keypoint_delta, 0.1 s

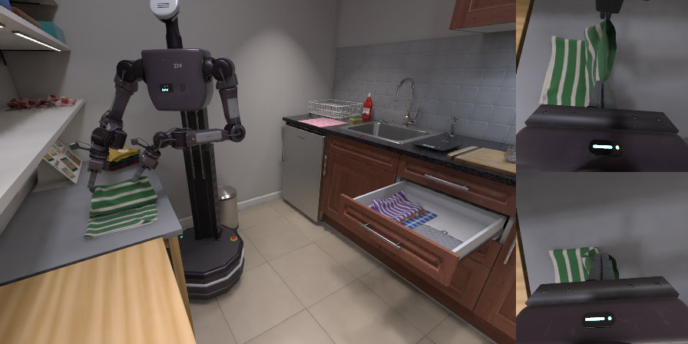R -701 437 925, -36 91 -22, -45 4 89, 1. L -554 445 1002, -58 75 -31, -44 3 90, 3. Base. Camera 1356, -1 39 92, 100 2 0

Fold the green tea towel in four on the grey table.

R490504521499500502503500494 L491504520500501501504500493 B500500500
